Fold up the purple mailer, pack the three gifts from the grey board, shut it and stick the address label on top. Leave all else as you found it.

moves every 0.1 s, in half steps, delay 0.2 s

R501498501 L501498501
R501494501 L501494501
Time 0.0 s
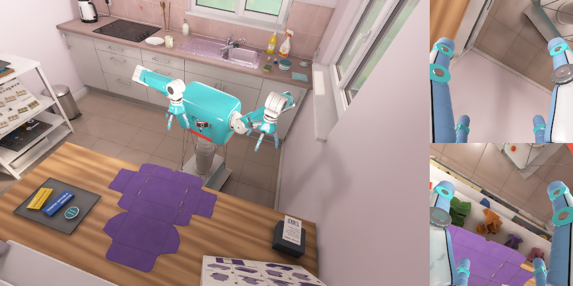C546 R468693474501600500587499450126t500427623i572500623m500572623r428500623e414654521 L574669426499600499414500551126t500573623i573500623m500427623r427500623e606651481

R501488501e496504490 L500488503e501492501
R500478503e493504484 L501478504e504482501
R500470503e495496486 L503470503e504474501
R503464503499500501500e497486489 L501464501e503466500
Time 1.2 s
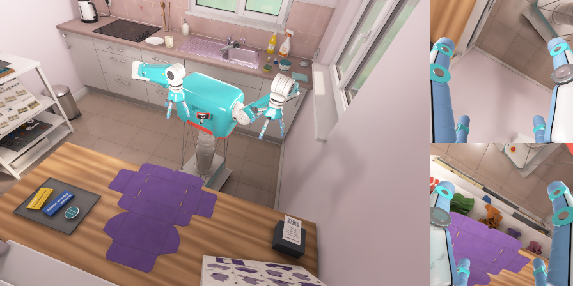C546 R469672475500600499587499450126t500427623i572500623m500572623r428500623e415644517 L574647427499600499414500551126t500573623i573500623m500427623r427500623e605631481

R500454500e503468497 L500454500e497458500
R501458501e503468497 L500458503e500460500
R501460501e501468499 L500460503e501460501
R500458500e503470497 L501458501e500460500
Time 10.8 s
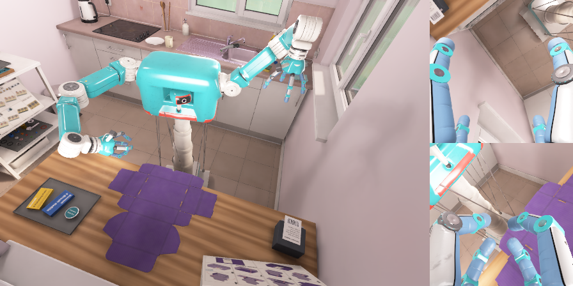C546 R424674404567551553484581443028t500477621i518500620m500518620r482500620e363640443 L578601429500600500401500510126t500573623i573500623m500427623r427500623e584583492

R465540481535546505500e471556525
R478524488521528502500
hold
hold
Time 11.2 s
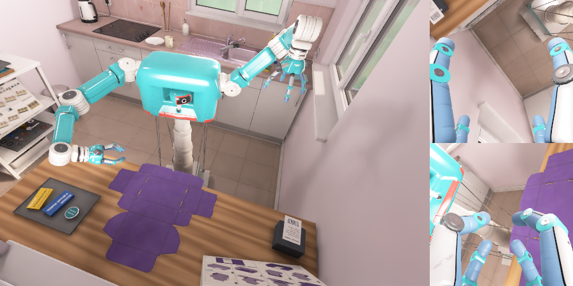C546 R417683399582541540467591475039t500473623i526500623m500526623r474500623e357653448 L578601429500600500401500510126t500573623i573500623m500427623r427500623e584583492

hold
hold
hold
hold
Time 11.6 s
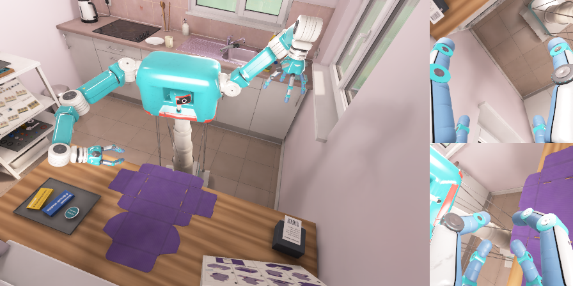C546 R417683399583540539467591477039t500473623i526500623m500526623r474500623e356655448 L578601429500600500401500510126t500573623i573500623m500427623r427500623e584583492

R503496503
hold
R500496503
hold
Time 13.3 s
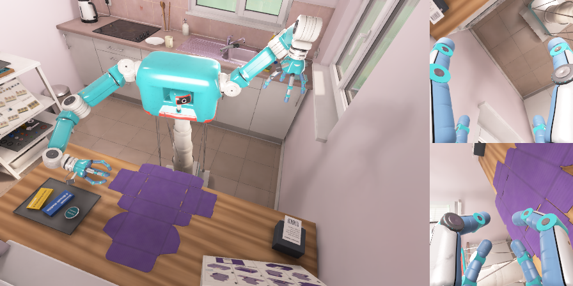C546 R399705386592537491476574563039t500473623i526500623m500526623r474500623e346670461 L578601429500600500401500510126t500573623i573500623m500427623r427500623e584583492

hold
R501496501499500501500
hold
hold
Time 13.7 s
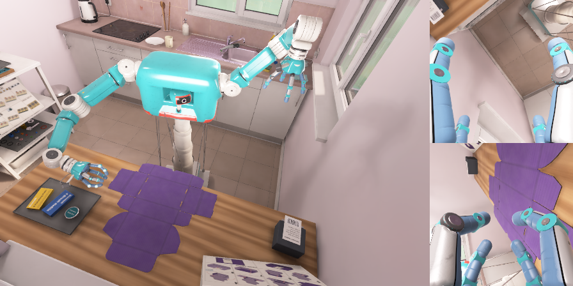C546 R396708384591539484484567573039t500473623i526500623m500526623r474500623e345671463 L578601429500600500401500510126t500573623i573500623m500427623r427500623e584583492

hold
L499498501
L496500499499500501500
L492504497497498506500
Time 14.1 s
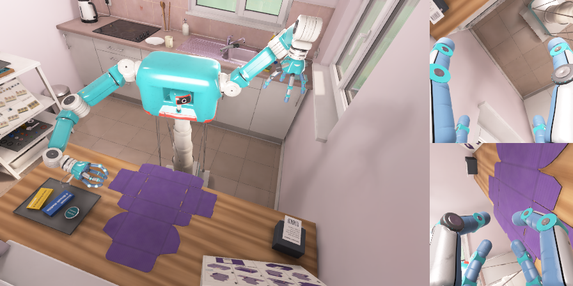C546 R396708384591539484484567572039t500473623i526500623m500526623r474500623e345671463 L578601429500600500401500510126t500573623i573500623m500427623r427500623e584583492

L487508496496496510500
L482510493494496511500
L475512491494496514500
L468514490494494517500e508504506
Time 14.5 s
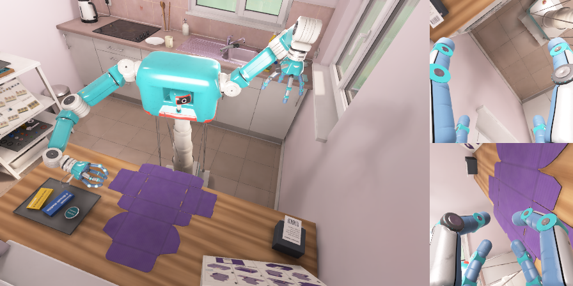C546 R396708384591539484484567572039t500473623i526500623m500526623r474500623e345671463 L576602428496600498400496509126t500573623i573500623m500427623r427500623e585584492

L465514490494492523500e507504507
L459516489494490525500
L451516489495488530500
L445514489498486535500e517512506
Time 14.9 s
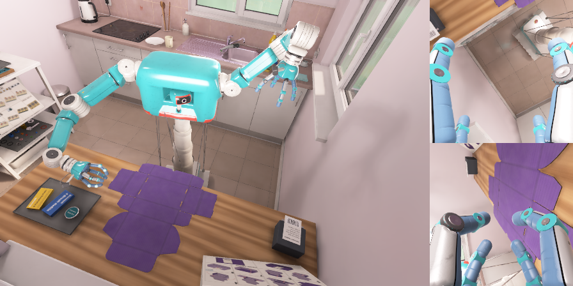C546 R396708384591539484484567572039t500473623i526500623m500526623r474500623e345671463 L569606425483598493402483505126t500573623i573500623m500427623r427500623e587585493

L438512491501484538500e518514507
L431508495502480542500e521518507
L428504497506478547500e524520507
L431500498512476550500e528526506
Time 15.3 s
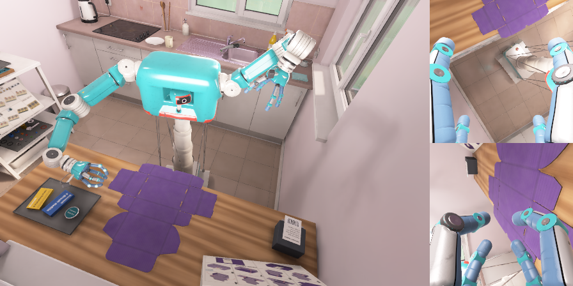C546 R396708384591539484484567572039t500473623i526500623m500526623r474500623e345671463 L554609422456589488411455493126t500573623i573500623m500427623r427500623e591589495

L449500494515472553500e537538503
L478504486513472548500e547554499
L500508480511476540500e551564492
L507510476511478537500e548570487
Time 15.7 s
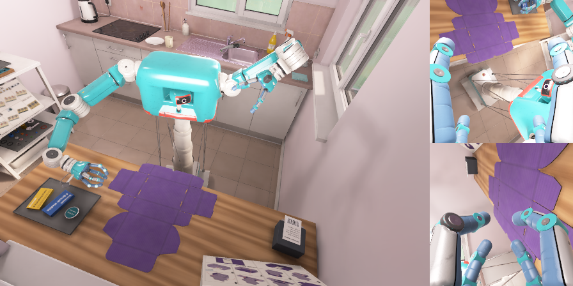C546 R396708384591539484484567572039t500473623i526500623m500526623r474500623e345671463 L541610421432571485433430475126t500573623i573500623m500427623r427500623e596594496

L505512473511480537500e543574484
L498510472512482538500e539578479
L491510473516484540500e534582472
L485510473518486541500e527586465
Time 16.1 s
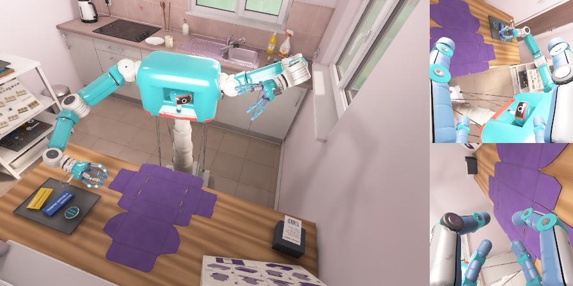C546 R396708384591539484484567572039t500473623i526500623m500526623r474500623e345671463 L541612415416550477462417458126t500573623i573500623m500427623r427500623e607609493

L474506473519488543500e519588459
L466504474522492546500e512590458
R499498501 L464506471525494546500e502588451
L467516457529494544500e494592445
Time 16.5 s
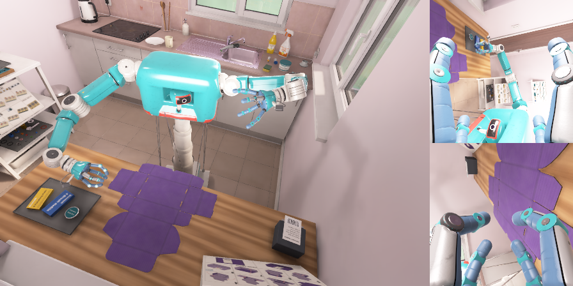C546 R396708384591539484484567572039t500473623i526500623m500526623r474500623e345671463 L537614409407525472495417444126t500573623i573500623m500427623r427500623e613627486

L468532444533494543500e483596439
L463542439536496543500e474592442
L449546438539498543500e461590437
L433546445540502542500e451588438
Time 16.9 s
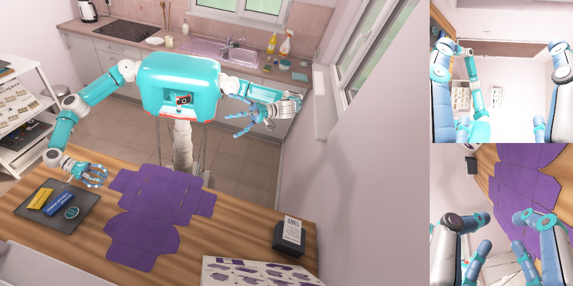C546 R396708384591539484484567572039t500473623i526500623m500526623r474500623e345671463 L530617399404499471523435428126t500573623i573500623m500427623r427500623e611647473

L416562448549506539500e440586438
L406598446562510532500
L403638452572514522500
L403662469578516514500
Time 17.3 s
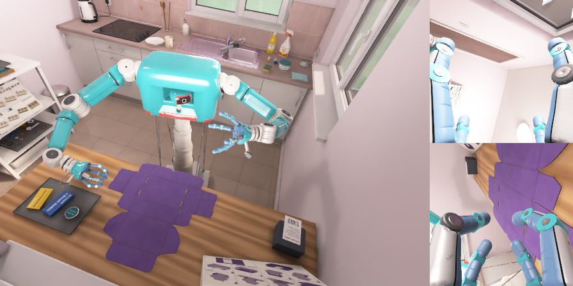C546 R396708384591539484484567572039t500473623i526500623m500526623r474500623e345671463 L515629386408479468537472411126t500573623i573500623m500427623r427500623e601667460

L400670486576516507500
L394672505573516504500e447536471
L394674525572514500500e447532474
L395674544569514494500e444532476
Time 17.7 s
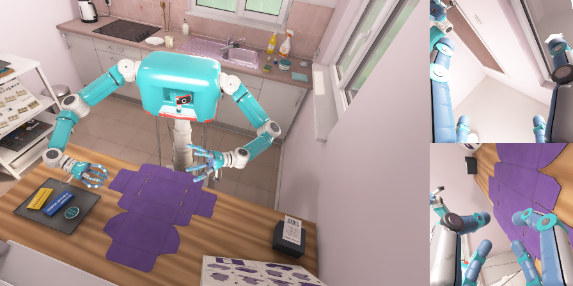C546 R396708384591539484484567572039t500473623i526500623m500526623r474500623e345671463 L493664377406485469526530408126t500573623i573500623m500427623r427500623e587680451

L395666552564510488500e435530476
L391614520544494488500e423520469
L399534464514472489500e417506461
L415480432495462489500e423492461
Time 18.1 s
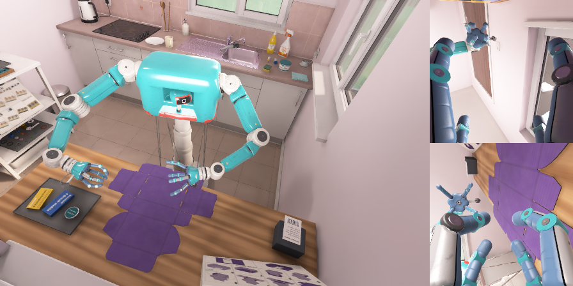C546 R396708384591539484484567572039t500473623i526500623m500526623r474500623e345671463 L466707386404505474521575437126t500573623i573500623m500427623r427500623e569688444

L426464432490462484500e423488463
L434466444492464480500e424486468
L438470457496466479500e424484473
L442476469499468476500e425482478
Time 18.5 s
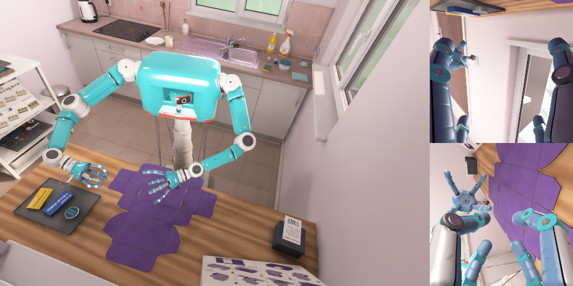C546 R396708383591539484484567572039t500473623i526500623m500526623r474500623e345671463 L449705373413511453540573444126t500573623i573500623m500427623r427500623e556687438

L445482484503474472500e427480482
L451486498505478470500e427480488
L455490508505480468500e431478492
L463496516508482468500e434478495
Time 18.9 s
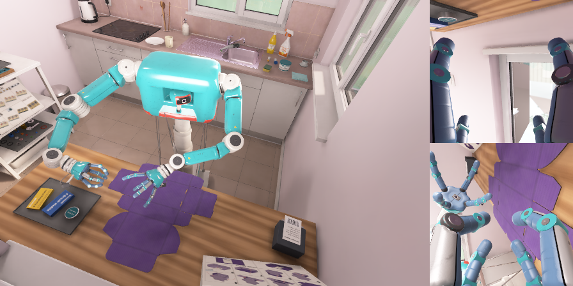C546 R396708384591539484484567572039t500473623i526500623m500526623r474500623e345671463 L436701366429526435564563455126t500573623i573500623m500427623r427500623e539683432

L481506515516482471500e445480498
L511518506527476474500e460484499
L541534499537470481500
L558542499544466485500
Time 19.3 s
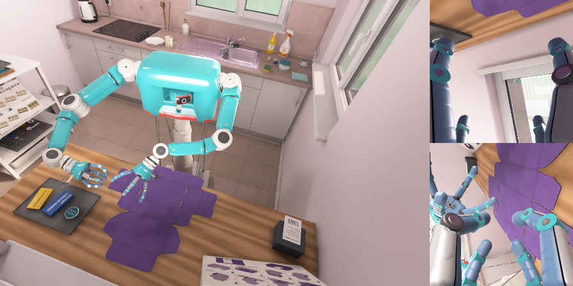C546 R396708384591539484484567572039t500473623i526500623m500526623r474500623e345671463 L429702368447546429582548470126t500573623i573500623m500427623r427500623e525678431

L564544505548464487500
L561540516547468488500
L555534525544472488500
L549528530543476489500
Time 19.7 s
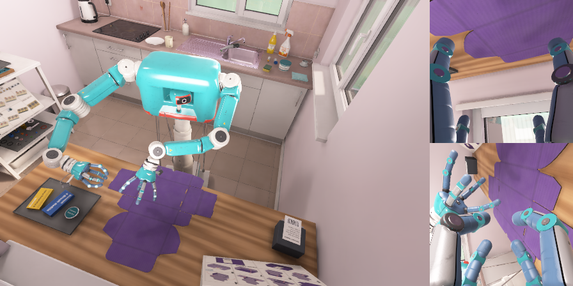C546 R396708384591539484484567572039t500473623i526500623m500526623r474500623e345671463 L441712368471573438591541506126t500573623i573500623m500427623r427500623e522677431

L542522535540480489500
L535516536537482489500
L531510537536486491500
L526506536531490492500
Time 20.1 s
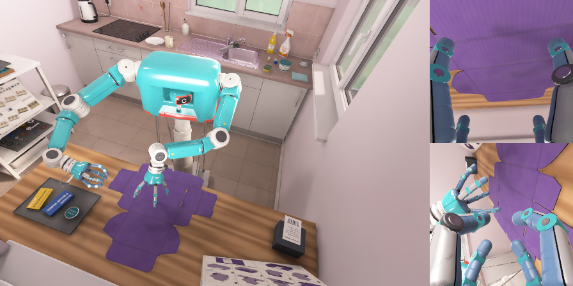C546 R396708384591539484484567572039t500473623i526500623m500526623r474500623e345671463 L452720375488592462590526534126t500573623i573500623m500427623r427500623e521677431

L522504531527492493500
L519502529523492495500
L517498526520494495500
L514496523517496495500
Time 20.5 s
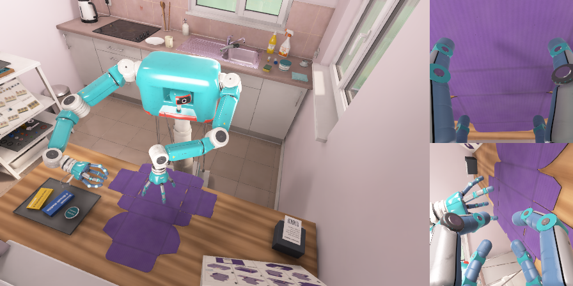C546 R396708384591539484484567572039t500473623i526500623m500526623r474500623e345671463 L458722383496599485588511547126t500573623i573500623m500427623r427500623e520676431

L510496519513496496500
L507496513509498497500
L504496507504500499500
L501496504503500500500
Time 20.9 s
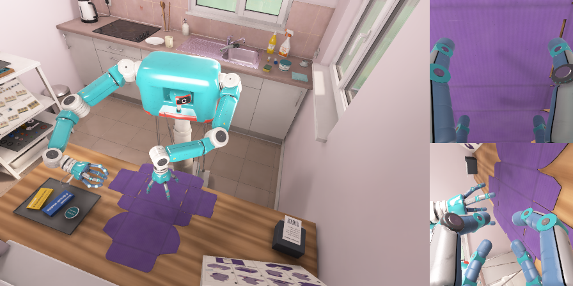C546 R396708384591539484484567572039t500473623i526500623m500526623r474500623e345671463 L461722388500600498586502551126t500573623i573500623m500427623r427500623e520676431

hold
hold
hold
hold
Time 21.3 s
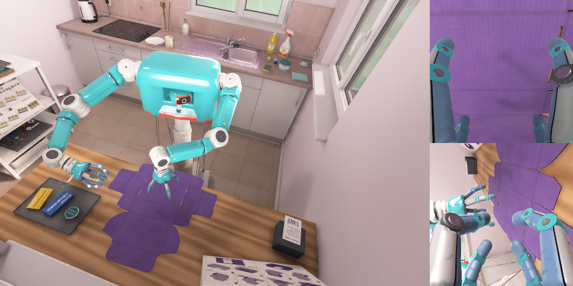C546 R396708384591539484484567572039t500473623i526500623m500526623r474500623e345671463 L462722389500600500586500551126t500573623i573500623m500427623r427500623e520676431

hold
L500496503
hold
L501496501
L501496501
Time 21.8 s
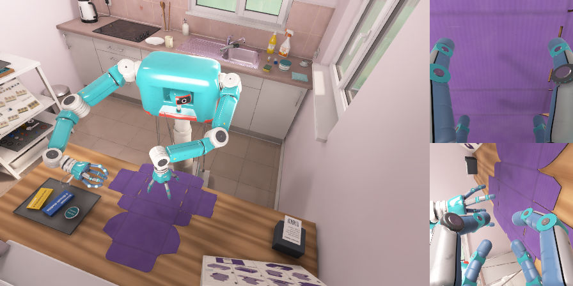C546 R396708384591539484484567572039t500473623i526500623m500526623r474500623e345671463 L461722389500600500586500551126t500573623i573500623m500427623r427500623e520676431

hold
L499506504
L494532506
L489554508
L487560510
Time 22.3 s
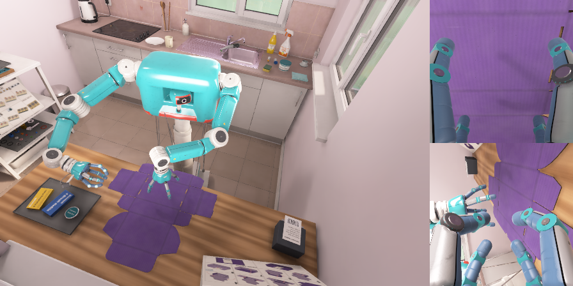C546 R396708384591539484484567572039t500473623i526500623m500526623r474500623e345671463 L461724389500600500586500551126t500573623i573500623m500427623r427500623e520676431

L491554508497500500500
L494540506
L500528503
L501522501
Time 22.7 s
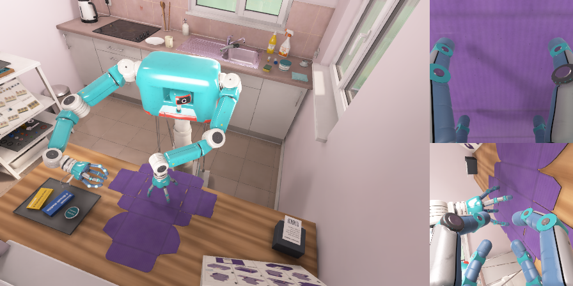C546 R396708384591539484484567572039t500473623i526500623m500526623r474500623e345671463 L459736391500600500586500551126t500573623i573500623m500427623r427500623e517681434

L499518501
hold
L500502503
hold
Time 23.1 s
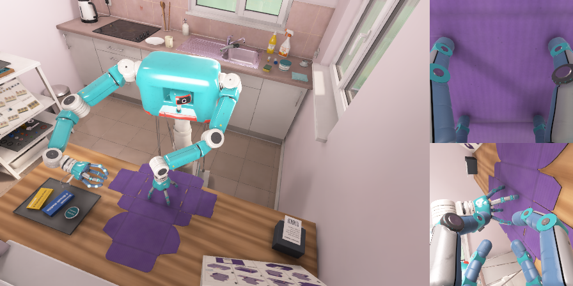C546 R396708384591539484484567572039t500473623i526500623m500526623r474500623e345671463 L459741391500600499586500551126t500573623i573500623m500427623r427500623e516683436

hold
L500504503
L500506503
L500508503
L500510503
L500510506t500499500i499500500
L494510514t500498501i498500501
L488512525500502500500
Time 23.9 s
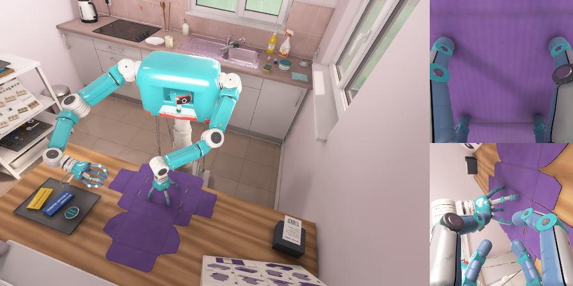C546 R396708384591539484484567572039t500473623i526500623m500526623r474500623e345671463 L459741391500600500586500551126t500574623i573500623m500427623r427500623e516683436

L482512539500506500500r502500501
L481512546499506499500
L479512548499506499500m500502501r504500502
L478512549499506499500t500497502
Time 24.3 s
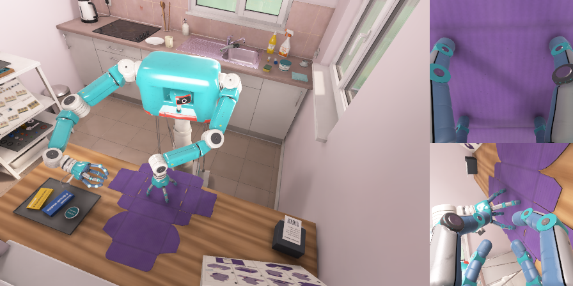C546 R396708384591539484484567572039t500473623i526500623m500526623r474500623e345671463 L456741396499600500587500549126t500574623i573500623m500426623r425500622e516684437

L479512548499506499500r505500502
L479512548499508499500t500496501
L478512549499508499500r505500502
L481512546499506501500t500496501r505500502
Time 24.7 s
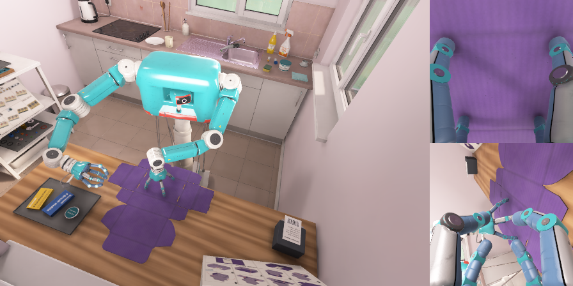C546 R396708384591539484484567572039t500473623i526500623m500526623r474500623e345671463 L452741404500600500590500544126t500574623i573500623m500426623r426500623e515687439

L485512537499504501500t500496501m500503501
L490512527499504499500r506500502
Lt500495502
L498512510
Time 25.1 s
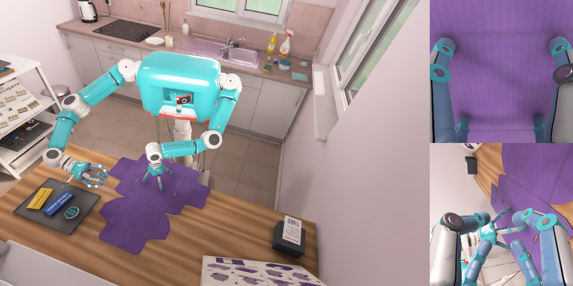C546 R396708384591539484484567572039t500473623i526500623m500526623r474500623e345671463 L448741412500600500591500541126t500574622i573500623m500427623r426500623e515690441

Lr506500502
Lt500495502m500503501
L501512507
L504512507499498499500
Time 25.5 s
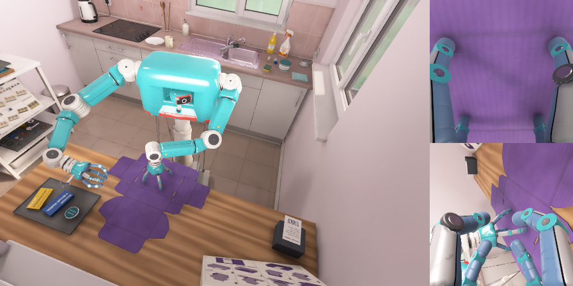C546 R396708384591539484484567572039t500473623i526500623m500526623r474500623e345671463 L448741412500600500592500540126t500573623i573500623m500427623r427500623e514690441

L506512509499496499500
L508512514500494500500t500495502
L508512517500494500500m500504502
L507512518497494500500r505500502
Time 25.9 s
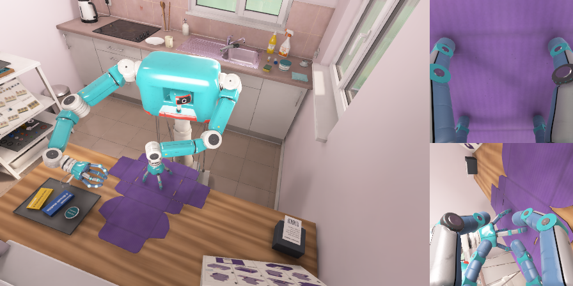C546 R396708384591539484484567572039t500473623i526500623m500526623r474500623e345671463 L448741413500600500591500542126t500573623i572500623m500427623r428500623e515690442

L505512514i500500501
L504512510500498500500i500500501
Li499500500
Li500500499
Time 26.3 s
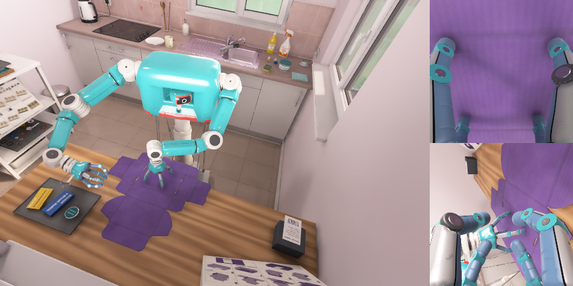C546 R396708384591539484484567572039t500473623i526500623m500526623r474500623e345671463 L449741415500600500590500544126t500572623i573500624m500427623r429500623e516692442

Lr503500501
L504500507
L504466507
L503430503
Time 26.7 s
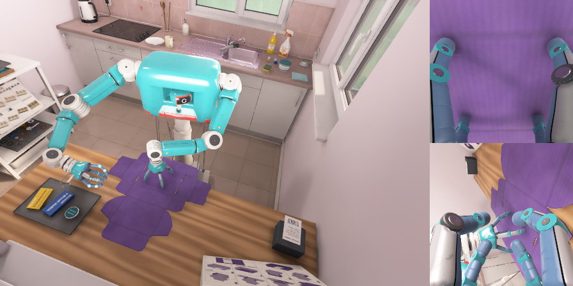C546 R396708384591539484484567572039t500473623i526500623m500526623r474500623e345671463 L449741415500600500590500544126t500572624i572500623m500427623r428500623e516692442

L500412500t500502499m500499500r498500500
L501428501t500504498m500498499r497500499e500468477
L501458501m500498499r497500499
L501488501
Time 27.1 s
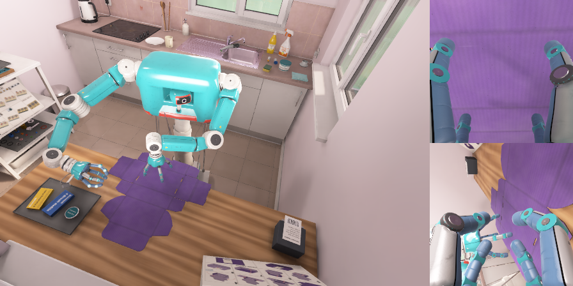C546 R396708384591539484484567572039t500473623i526500623m500526623r474500623e345671463 L449727415500600500590500545126t500570624i572500623m500429624r429500624e516689440

Lt500501500
hold
Lt500497502i499500501m500501500r501500501
Lt500480507i491500504m500507503r507500503
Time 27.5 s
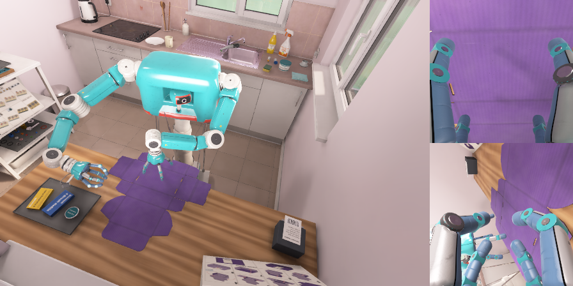C546 R396708384591539484484567572039t500473623i526500623m500526623r474500623e345671463 L449724415500600500589500545126t500573623i572500623m500428624r428500623e517686438

Lt500453508i472500508m500526508r527500508
Lt500431498i453500507m500545507r545500507
Lt500427481i454500503m500545504r545500504
Lt500451480i469500500
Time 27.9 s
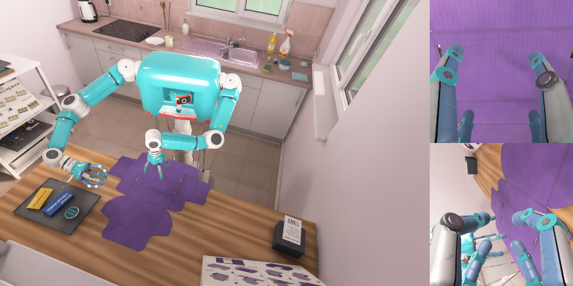C546 R396708384591539484484567572039t500473623i526500623m500526623r474500623e345671463 L449724415500600500589500545084t500540632i557500629m500442629r442500629e517686438

Lt500477487i485500499
Lm500508499r508500499
Lt500496497m500503499
R500500503 L501498507494510500500m500504499e510496493
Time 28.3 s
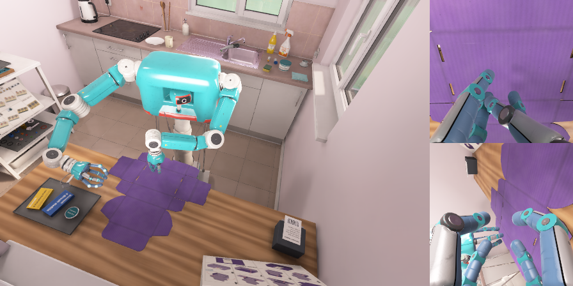C546 R396708384591539484484567572039t500473623i526500623m500526623r474500623e345671463 L449724415500600500590500545000t500482615i520500631m500476632r479500631e516686438

R498506507496502501500 L510502521484532498500e529490483
R497510511490502501500 L516504531475550497500t500496497m500503500e538494485
R497510511489502503500 L519504534470556498500e541500491
R496510510490502504500 L519506537472558497500
